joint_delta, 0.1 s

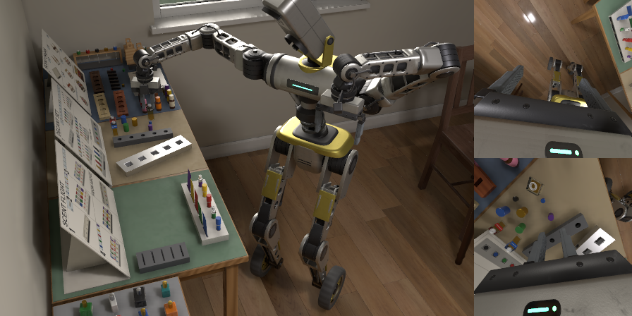R joints 87 116 -96 88 -88 82 123, 180 -651 925, 0 1 -100, -48 88 1, 28. L joints -16 136 44 111 138 -90 45, 337 221 1191, 0 0 -100, 0 -100 0, 110. Torso joints 418. Base. Camera 1532 627 2015, -68 -43 -60, -53 85 0

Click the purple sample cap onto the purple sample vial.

R501498487486500487491500 L500500500501500501500500 B500500500
